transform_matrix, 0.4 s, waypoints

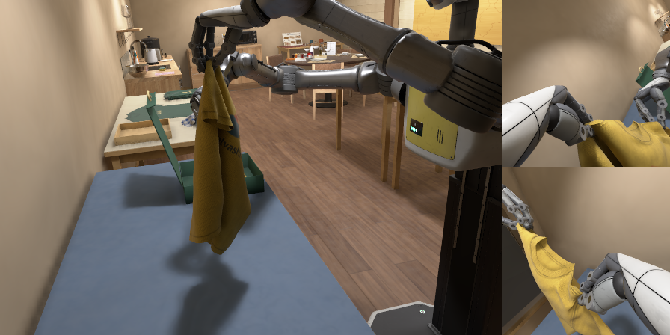R 711 -74 402, -21 76 -61, 96 29 3, 0, tips 17 43 134, 26 53 135, 7 53 136, -11 51 131. L 737 86 561, 35 -29 -89, -71 54 -46, 0, tips 17 -43 135, 27 -55 136, 8 -52 136, -11 -51 132. Base. Camera 833 927 649, -19 -91 -36, -97 22 -7
right matrix: -0.203 0.957 -0.208 0.711 0.579 0.289 0.762 -0.074 0.790 0.034 -0.613 0.402; gripper: 0.000; thumb: 0.017 0.043 0.134; index: 0.026 0.053 0.135; middle: 0.007 0.053 0.136; ring: -0.011 0.051 0.131
left matrix: -0.610 -0.711 0.350 0.737 -0.792 0.536 -0.292 0.086 0.020 -0.455 -0.890 0.561; gripper: 0.000; thumb: 0.017 -0.043 0.135; index: 0.027 -0.055 0.136; middle: 0.008 -0.052 0.136; ring: -0.011 -0.051 0.132
base: 0.000 0.000 0.000

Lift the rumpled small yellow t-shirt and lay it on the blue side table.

right matrix: -0.270 0.951 0.152 0.763 0.818 0.143 0.558 -0.103 0.509 0.275 -0.816 0.437; thumb: 0.023 0.087 0.107; index: 0.017 0.027 0.120; middle: 0.005 0.037 0.127
left matrix: -0.419 -0.789 0.450 0.777 -0.906 0.334 -0.258 0.105 0.053 -0.516 -0.855 0.531; thumb: 0.024 -0.089 0.108; index: 0.017 -0.027 0.121; middle: 0.005 -0.038 0.127
base: 0.000 0.000 -0.001
